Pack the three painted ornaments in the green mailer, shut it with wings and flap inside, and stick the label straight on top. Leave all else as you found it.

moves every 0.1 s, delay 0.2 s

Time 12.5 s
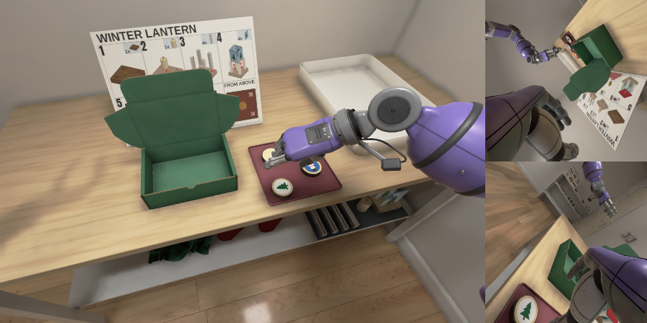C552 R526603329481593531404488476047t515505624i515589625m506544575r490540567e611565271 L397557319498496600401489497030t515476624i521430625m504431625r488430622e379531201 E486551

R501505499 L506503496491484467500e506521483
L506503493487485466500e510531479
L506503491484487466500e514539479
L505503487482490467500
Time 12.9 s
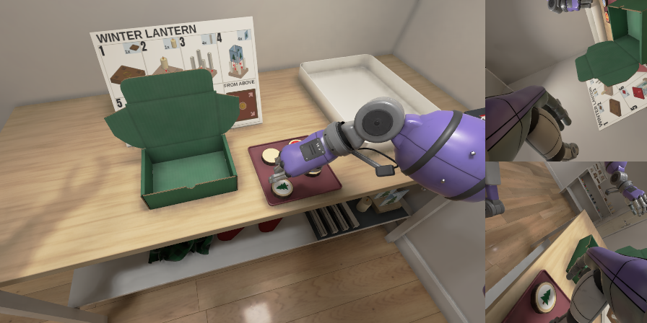C552 R528611329489593534405500469047t515505624i515589625m506544575r490540567e609567273 L398560317472514595412535469030t515476624i521430625m504431625r488430622e381539194 E486551

L505503483481491468500
L505504479480492468500
L505504475480494469500
L506505471479495471500
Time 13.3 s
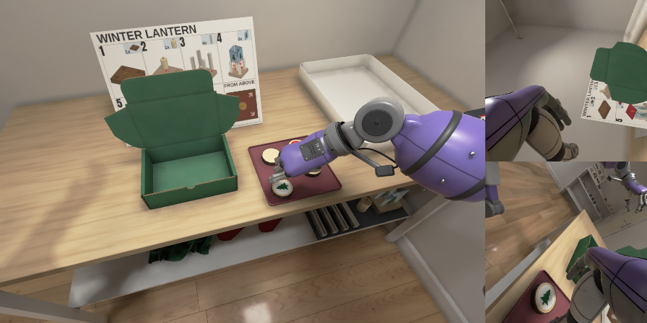C552 R528611329489593534405500469047t515505624i515589625m506544575r490540567e609567273 L400563311475552581443560444030t515476624i521430625m504431625r488430622e389558186 E486551

L507505467479495473500
L509503465479496475500
L508502469483497480500
L505501482490499489500
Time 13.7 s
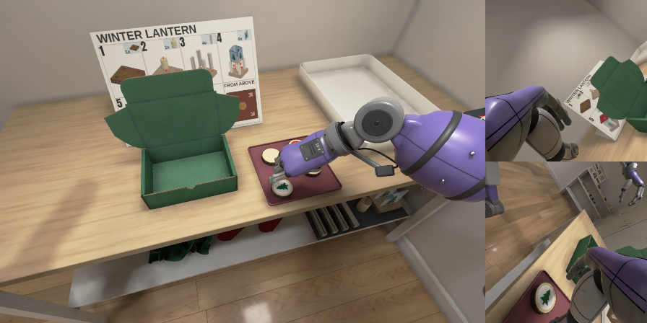C552 R528611329489593534405500469047t515505624i515589625m506544575r490540567e609567273 L404565297498580560475557422030t515476624i521430625m504431625r488430622e395564180 E486551

hold
hold
hold
hold
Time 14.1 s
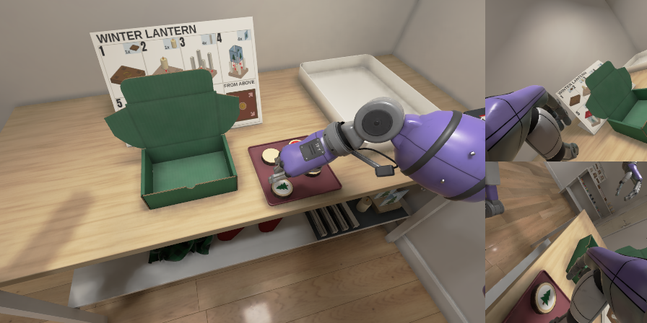C552 R528611329489593534405500469047t515505624i515589625m506544575r490540567e609567273 L406566290509587549484550415030t515476624i521430625m504431625r488430622e396563177 E486551

R498510500
R496520501
R495524501
R497522500
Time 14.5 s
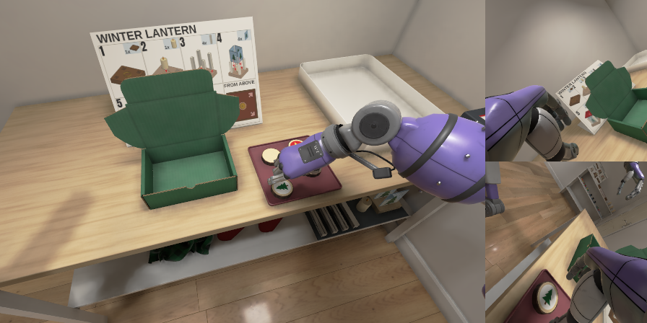C552 R528614329489593534405500469047t515505624i515589625m506544575r490540567e608567273 L406566290509587549484550415030t515476624i521430625m504431625r488430622e396563177 E486551

R498519500
R499515500
R500509500
Rt500503500i500496500
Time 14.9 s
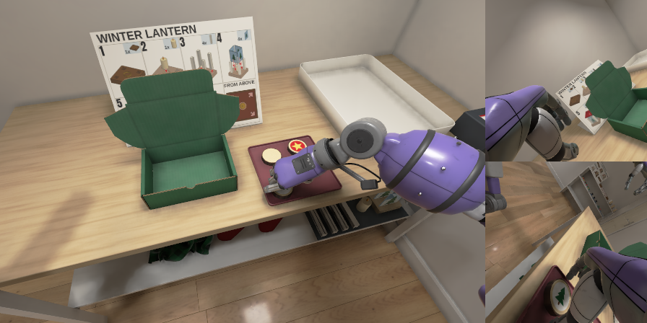C552 R527623329489593534405500469047t515505624i515589625m506544575r490540567e606572272 L406566290509587549484550415030t515476624i521430625m504431625r488430622e396563177 E486551

R501505500t500509500i501490501
Rt500503500i501496501
R501505501t500504500i502492501m500500499r500500499
Rt500508500i502487500m500500497r500500497
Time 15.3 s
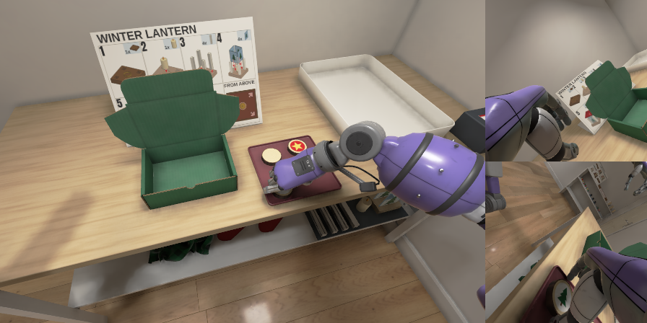C552 R526623329487593534405499469041t515510624i514588625m506544575r490540567e606573271 L406566290509587549484550415030t515476624i521430625m504431625r488430622e396563177 E486551

Rt500513499i502482499
Rt500511499i502482499m500500497r500500497
Rt500511499i503482499m500500497r500500497
Rt502514498m500500497r500500497
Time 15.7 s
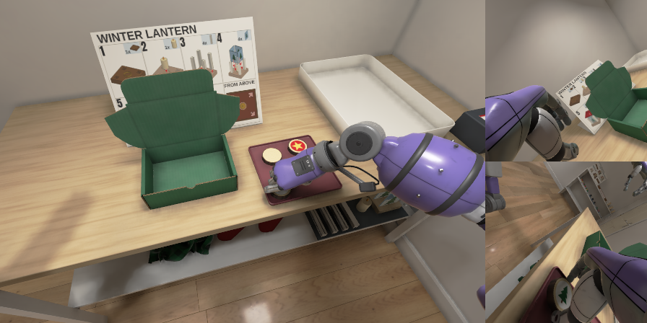C552 R526623329488593534405499469032t515516624i514582625m506544572r490540564e606573271 L406566290509587549484550415030t515476624i521430625m504431625r488430622e396563177 E486551

Rm500500497r500500497
Rm500500497r500500497
Rm500500497
Rm500500497r500501497
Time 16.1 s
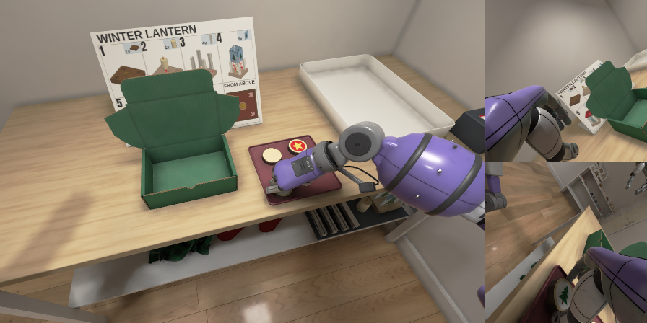C552 R527624329489593534405500469032t514515624i515580625m506544568r490540560e605573271 L406566290509587549484550415030t515476624i521430625m504431625r488430622e396563177 E486551

R500501500
R500496500t503514498m500501497
R500489499r500501499
R500475500
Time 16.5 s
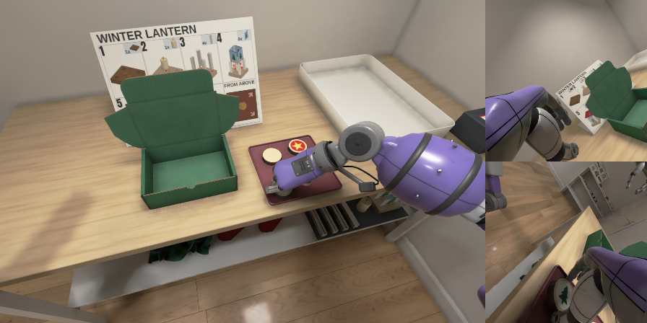C552 R527624329489593534405500469032t515515624i515580625m506544565r490541557e605573271 L406566290509587549484550415030t515476624i521430625m504431625r488430622e396563177 E486551

R500463500
R497457501
R491456503500499500500
R476467507500496501500
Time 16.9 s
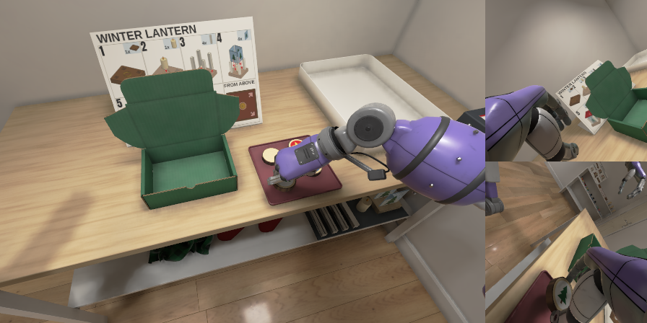C552 R526611329489593534405500469032t517515624i515580625m506545563r490542556e607569273 L406566290509587549484550415030t515476624i521430625m504431625r488430622e396563177 E486551

R460480511501493501500
R449491514502492501500
R444496516502492501500
R441498515502491501500
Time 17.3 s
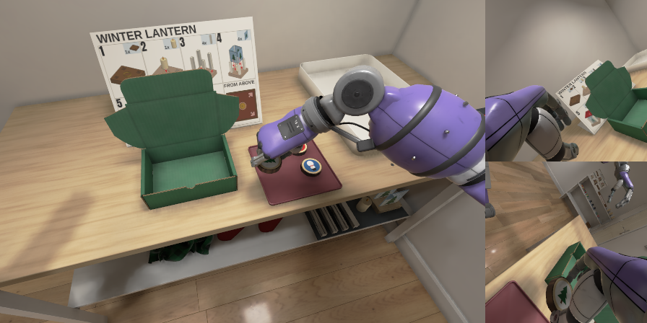C552 R514599333486593535407500463032t517515624i515580625m506545563r490542556e600569282 L406566290509587549484550415030t515476624i521430625m504431625r488430622e396563177 E486551

R440497514503491502500
R440497513503491502500
R440498511503490502500
R441498510503490502500
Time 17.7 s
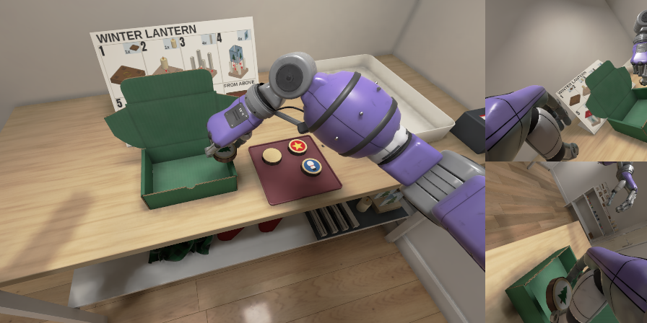C552 R488598339479591535413499450032t517515624i515580625m506545563r490542556e577574295 L406566290509587549484550415030t515476624i521430625m504431625r488430622e396563177 E486551

R443500509503491502500
R458509506503494501500
R474517504502496501500
R489513502501498501500
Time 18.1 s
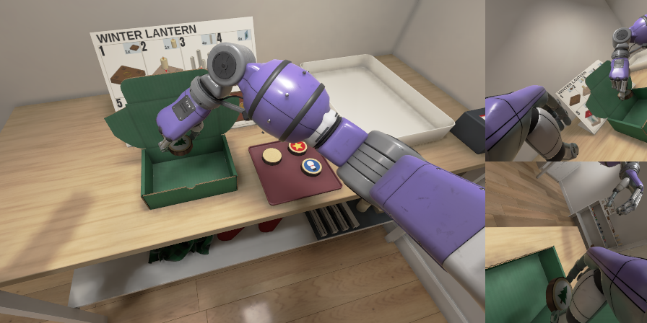C552 R463598343473590535421500438032t517515624i515580625m506545563r490542556e553571303 L406566290509587549484550415030t515476624i521430625m504431625r488430622e396563177 E486551

hold
hold
R501501500
hold
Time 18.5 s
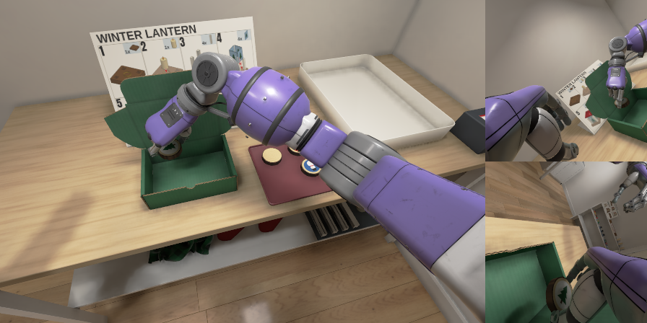C552 R458602343471589535423500436032t517515624i515580625m506545563r490542556e546571303 L406566290509587549484550415030t515476624i521430625m504431625r488430622e396563177 E486551

hold
hold
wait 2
R496515502
R491530502500499500500
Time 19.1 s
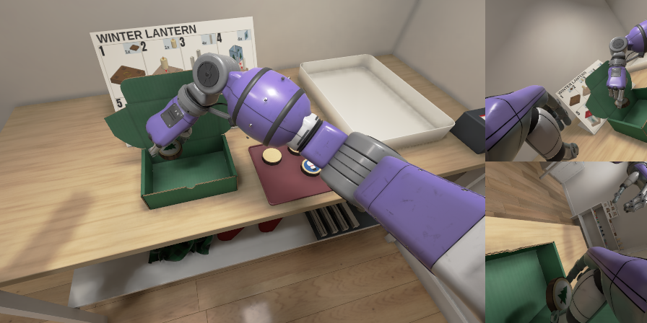C552 R458602344471589535423500436032t517515624i515580625m506545563r490542556e547571303 L406566290509587549484550415030t515476624i521430625m504431625r488430622e396563177 E486551

R492540501
R498540500
R501533500
R501524500t501510499i500489499r500501500
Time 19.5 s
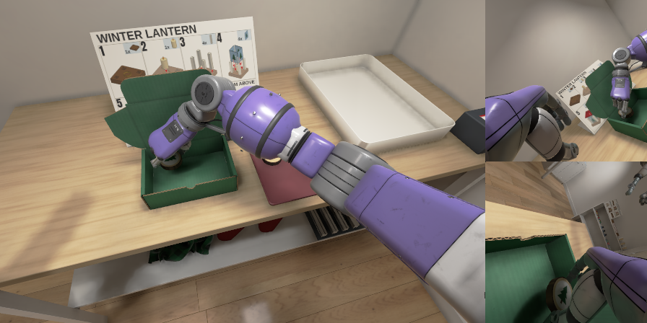C552 R456615344471589534423500436032t517515624i515580625m506545563r490542556e543574300 L406566290509587549484550415030t515476624i521430625m504431625r488430622e396563177 E486551

R500513500t500503500i500496500
R499505500t500499500i500501500r500499500
Rt500499500i501501500r500499500
R500502500t500498500i500502500
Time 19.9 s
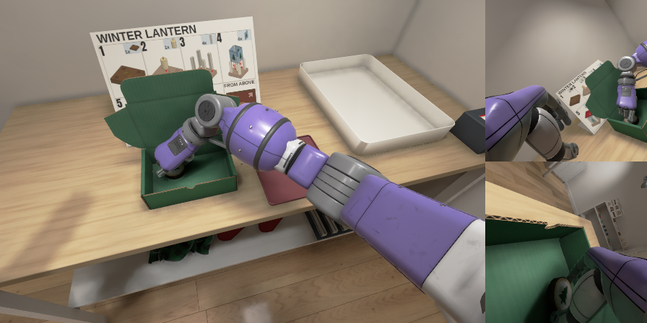C552 R456624344471589535423500436033t517515624i514581625m506545563r490543556e541577298 L406566290509587549484550415030t515476624i521430625m504431625r488430622e396563177 E486551

Rt500498500i500502500
Rt500493500i500506500m500500502r500500502
Rt499491500m500499506r500499505
Rt499490500i500502500m500498507r500499505
Rt500493500m500499507r500499506
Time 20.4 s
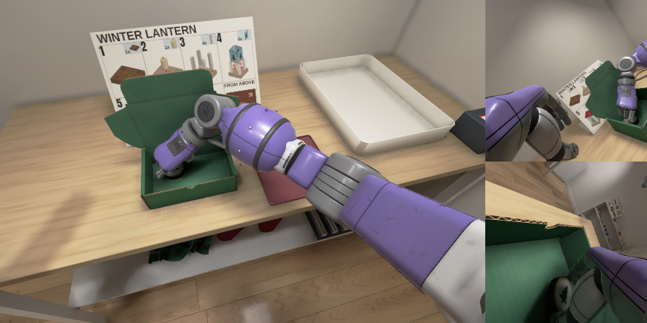C552 R456624344471589535423500436037t516513624i515585626m506545563r490542556e541577298 L406566290509587549484550415030t515476624i521430625m504431625r488430622e396563177 E486551

Rt500497500m500500505r500499505
Rt500502500m500501504r500499504
Rt500509500i501493500m500500501r500500501
Rt501515500i501488500m500500497r500500497
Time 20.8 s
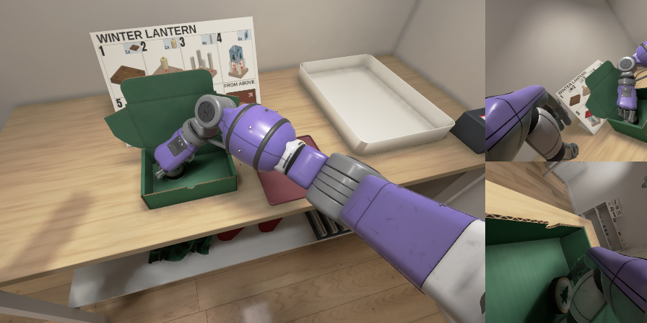C552 R456624344471589535423500436048t515503624i514588625m506543572r490540564e541577298 L406566290509587549484550415030t515476624i521430625m504431625r488430622e396563177 E486551

Rt501516500i501485500
R500500500t501506500i501494500m500500497r500500497
R500494500t501506499i501494499m500500497r500500497
R500485500t501504499i501496499m500500497
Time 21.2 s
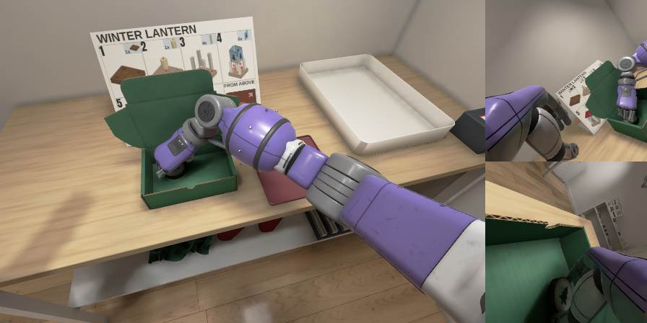C552 R456624344471589535423500436033t514514624i515580626m506544571r490540563e541577298 L406566290509587549484550415030t515476624i521430625m504431625r488430622e396563177 E486551

R500470501t499500500i500501500r500501498
R501460501m500500501r500501501
R504456501500501500500m500500503r500500503e510485512
R509459501499502500500t501501500i500499500
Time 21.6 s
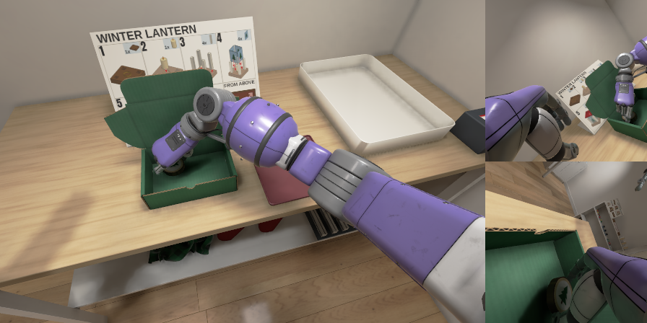C552 R456617344471589535423500436034t515513624i515580625m506544567r490540560e542576299 L406566290509587549484550415030t515476624i521430625m504431625r488430622e396563177 E486551

R526471504499504500500t501500500m500500499r500500499 L500500500
R542484506499507500500i500501500r500500497
R554496508499510499500t500498500m500500498
R557499509499511500500t499497500i500502500m500500499
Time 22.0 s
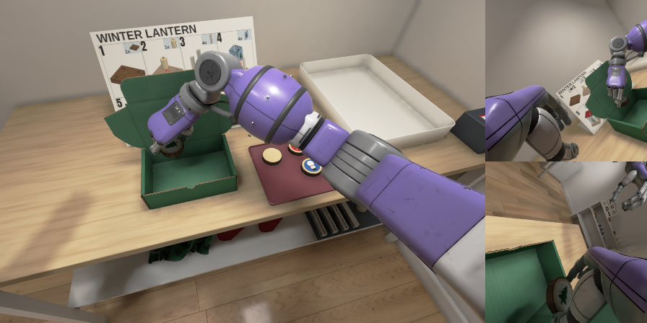C552 R461600345472589536421500439035t515513624i515581625m506544570r490541562e549571303 L406566290509587549484550415030t515476624i521430625m504431625r488430622e396563177 E486551

R561501510499511500500t500494500i500505500m500500501r500500502
R560501510498510499500t500493500i500507500m500500504r500500504
R560500512498510499500m500500505r500500505
R558500513499511499500m500500504r500500504
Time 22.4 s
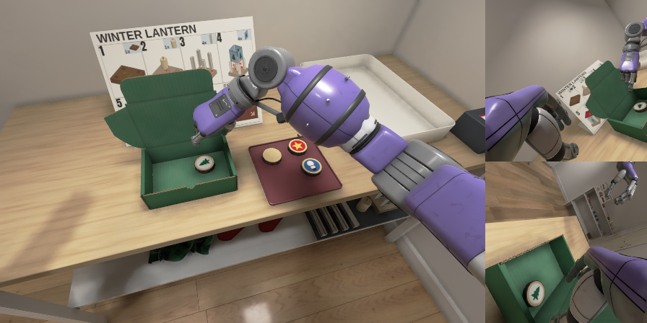C552 R486599349478590539412500452039t515510624i515584626m506543568r490540560e570573299 L406566290509587549484550415030t515476624i521430625m504431625r488430622e396563177 E486551

R557501514499511499500m500500503
R558501515499511499500
R558500516499510500500r500500501e531488486
R555502515499510500500
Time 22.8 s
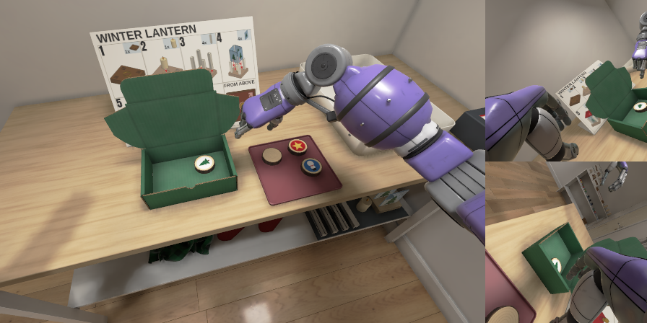C552 R512599355486591540406500466047t515504624i515589625m506543573r490540565e586571292 L406566290509587549484550415030t515476624i521430625m504431625r488430622e396563177 E486551

R547509513499509499500
R534518509499506499500
R518528505500503499500
R507534502
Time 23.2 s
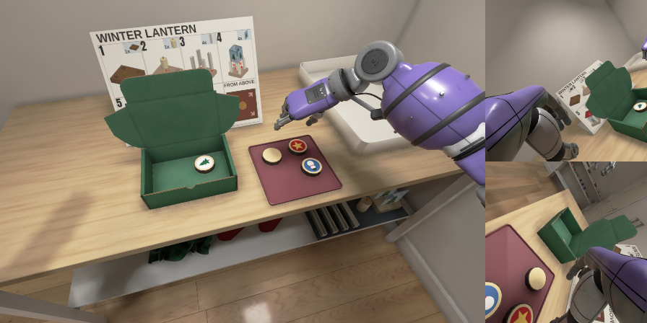C552 R536601361492591540402500481047t515504624i515589625m506543574r490540566e598567286 L406566290509587549484550415030t515476624i521430625m504431625r488430622e396563177 E486551

R501524500
hold
R499500500500501500500
hold
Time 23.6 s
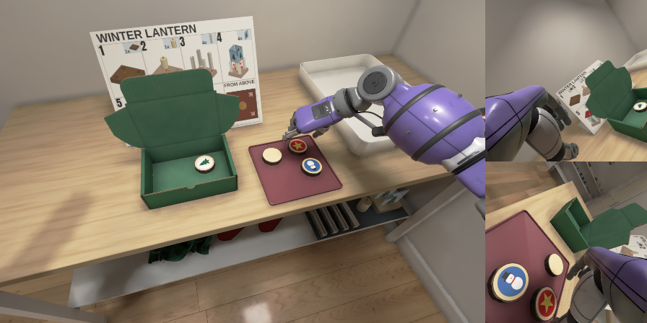C552 R541613362493591540401500483047t515504624i515589625m506543574r490540566e597570284 L406566290509587549484550415030t515476624i521430625m504431625r488430622e396563177 E486551

R500500500
R501502501
R502513504
R503524507
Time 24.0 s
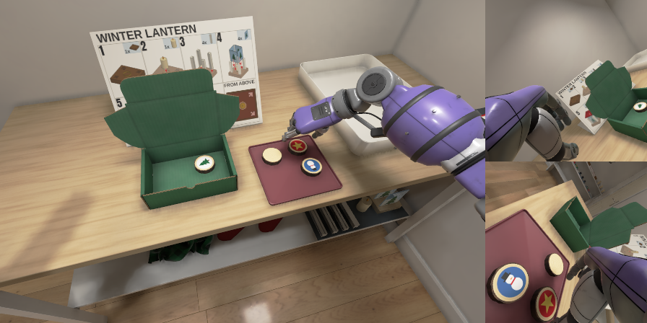C552 R541613362494591540401500484047t515504624i515589625m506543574r490540566e598570284 L406566290509587549484550415030t515476624i521430625m504431625r488430622e396563177 E486551

R503526505
R502521502
R501512500
hold
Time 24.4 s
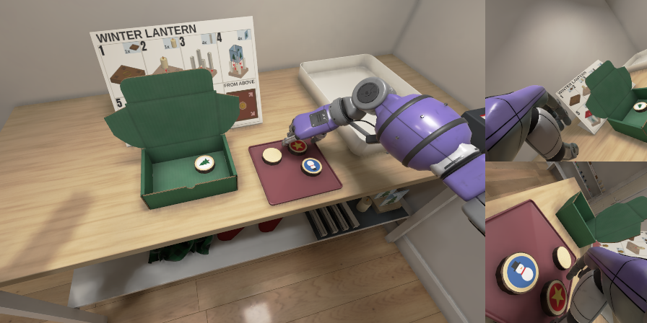C552 R542621364493591540401500484047t515504624i515589625m506543574r490540566e595573284 L406566290509587549484550415030t515476624i521430625m504431625r488430622e396563177 E486551

hold
R500502500t500503500i500497500
Rt500508500i500492500
Rt500512500i500488500
Rt501503500i501497500
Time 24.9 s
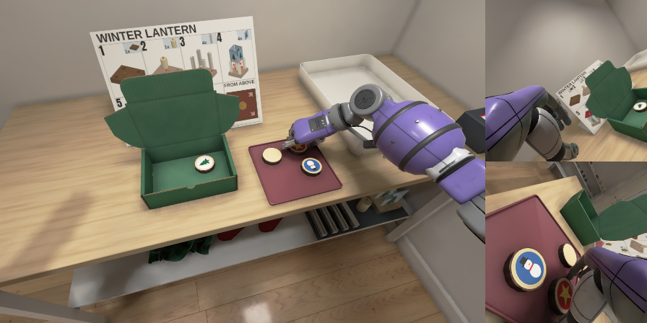C552 R542624364493591540401500484046t514505624i515589625m506543574r490540566e594574284 L406566290509587549484550415030t515476624i521430625m504431625r488430622e396563177 E486551

Rt502508500i502492500m500500498r500500498
Rt502513499i502487499m500500497r500500497
Rt502515499i502485499m500500497r500500497
Rt502514498i502485498m500500497r500500497
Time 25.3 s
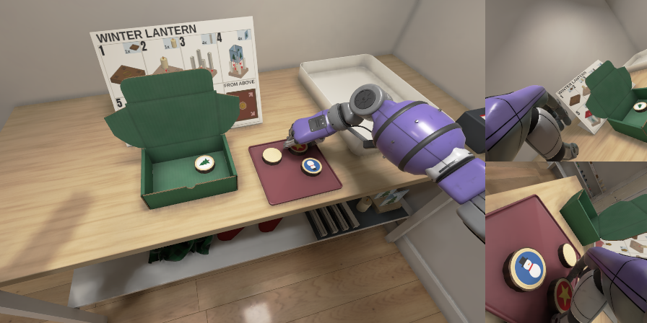C552 R542624365493591541401500484034t514513624i515581625m506543573r490540565e594574284 L406566290509587549484550415030t515476624i521430625m504431625r488430622e396563177 E486551

Rt502514498i502484498m500500497r500500497
Rm500500497r500500497
Rm500500497r500500497
hold
R501497500m500500497r500501497
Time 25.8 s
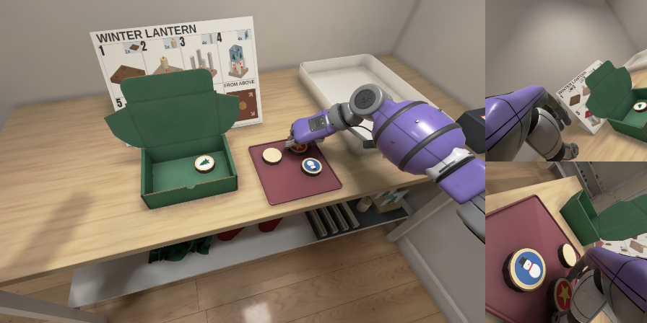C552 R542623365493591541401500484032t514515624i515580625m506543569r490540560e594574284 L406566290509587549484550415030t515476624i521430625m504431625r488430622e396563177 E486551

R501489500
R500475501t501514498m500500497
R499463500m500501498r500501499
R497456499
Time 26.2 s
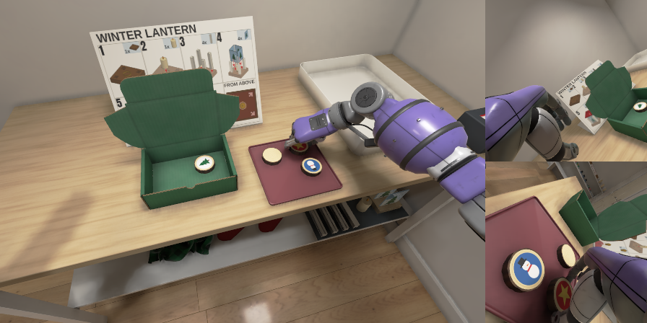C552 R542621364494591540401500484032t515515624i516580625m506544565r490541557e594573284 L406566290509587549484550415030t515476624i521430625m504431625r488430622e396563177 E486551

R491456498500499500500
R477467495500498500500e498490509
R461481491501496501500e490498510
R450493489501496501500e482506511
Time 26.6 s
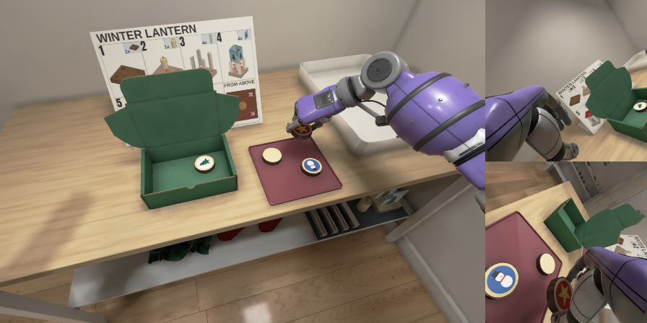C552 R540604364494591541401500484032t515515624i516580625m506544563r490542556e597568286 L406566290509587549484550415030t515476624i521430625m504431625r488430622e396563177 E486551

R444498488501496501500e476509512
R440499487501495501500e472510513
R441499486501495501500
R442500486501495500500
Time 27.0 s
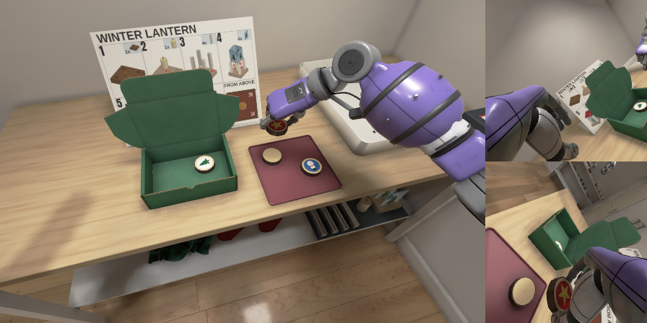C552 R520599360491591541402500478032t515515624i516580625m506544563r490542556e590569291 L406566290509587549484550415030t515476624i521430625m504431625r488430622e396563177 E486551

R442499487502495500500
R442499487502495501500
R446501487501496501500
R459510490501497501500
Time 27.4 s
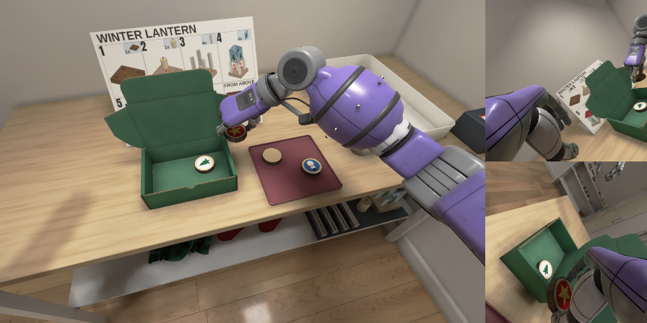C552 R494599354488590542404500471032t515515624i516580625m506544563r490542556e575572297 L406566290509587549484550415030t515476624i521430625m504431625r488430622e396563177 E486551

R474518494501498500500
R488514497
hold
hold
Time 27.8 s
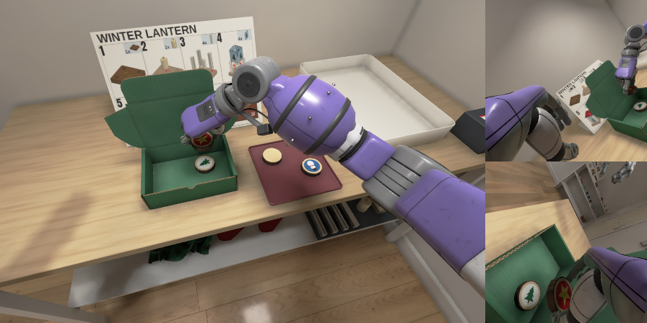C552 R476603349485589543406500466032t515515624i516580625m506544563r490542556e563575299 L406566290509587549484550415030t515476624i521430625m504431625r488430622e396563177 E486551

hold
R500517500
R500532500
R500538500
